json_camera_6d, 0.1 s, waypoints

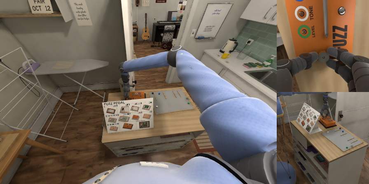R -121 33 1047, 1 69 73, -11 72 -68, 19, tips 0 -22 175, 15 19 177, -15 19 176. Base. Camera 867, 0 -68 -73
{"arm": {"position": [-0.121, 0.033, 1.047], "rotation": [0.994, 0.077, -0.080, -0.110, 0.723, -0.682], "gripper": 0.019, "thumb": [0.000, -0.022, 0.175], "index": [0.015, 0.019, 0.177], "middle": [-0.015, 0.019, 0.176]}, "base": [0.000, 0.000, 0.000]}

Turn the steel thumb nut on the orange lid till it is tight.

{"arm": {"position": [-0.122, 0.033, 1.047], "rotation": [0.942, -0.248, 0.227, 0.337, 0.684, -0.647], "gripper": 0.024, "thumb": [0.000, -0.025, 0.177], "index": [0.015, 0.021, 0.178], "middle": [-0.015, 0.022, 0.178]}, "base": [0.000, 0.000, -0.001]}
